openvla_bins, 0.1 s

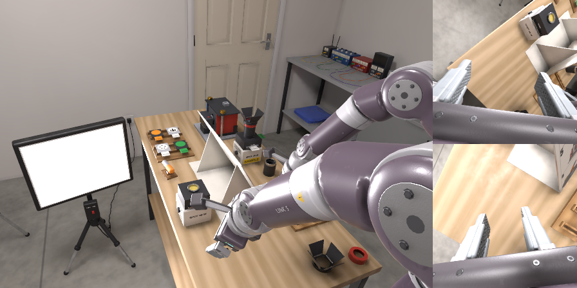R 161 169 876, -35 70 63, 46 -45 76, 48. L 17 185 644, -26 41 88, 44 -76 48, 94. Base. Camera 810, 4 -85 -53

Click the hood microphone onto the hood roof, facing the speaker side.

128 128 128 128 128 128 129 128 128 128 128 128 128 255 142 150 124
